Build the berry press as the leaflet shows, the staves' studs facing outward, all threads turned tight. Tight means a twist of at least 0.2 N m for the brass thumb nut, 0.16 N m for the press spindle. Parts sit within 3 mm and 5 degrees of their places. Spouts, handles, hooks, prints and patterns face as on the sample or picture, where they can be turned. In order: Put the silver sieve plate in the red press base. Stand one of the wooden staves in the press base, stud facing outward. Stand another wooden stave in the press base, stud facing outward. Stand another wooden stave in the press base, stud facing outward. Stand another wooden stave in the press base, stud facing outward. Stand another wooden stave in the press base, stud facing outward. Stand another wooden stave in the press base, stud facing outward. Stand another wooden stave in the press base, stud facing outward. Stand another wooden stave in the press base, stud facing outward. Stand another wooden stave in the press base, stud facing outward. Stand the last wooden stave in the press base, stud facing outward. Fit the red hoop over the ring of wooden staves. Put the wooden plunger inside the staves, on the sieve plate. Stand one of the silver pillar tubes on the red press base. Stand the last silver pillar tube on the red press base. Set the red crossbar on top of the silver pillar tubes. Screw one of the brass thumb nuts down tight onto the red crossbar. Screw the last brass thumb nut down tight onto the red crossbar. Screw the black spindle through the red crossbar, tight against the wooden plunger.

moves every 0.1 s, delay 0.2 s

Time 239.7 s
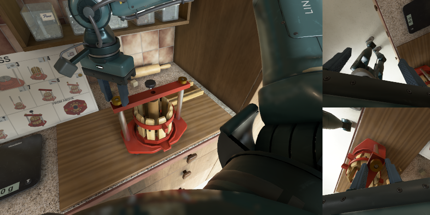C545 R470572328501600501401500517040e543502338 L406546239500600500522500598110e381520174 E462545

R500500500500444500500
R501500500501444500500
R500500500501444500500e500509504
R500500500500444499500
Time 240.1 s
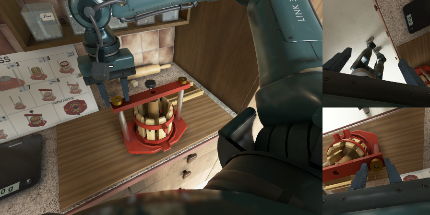C545 R470572328501600501420501440040e544507341 L406546239500600500522500598110e381520174 E462545

R500500500500444499500
R501501500500444500500
R500500500500444500500e502508504
R500500500500444500500
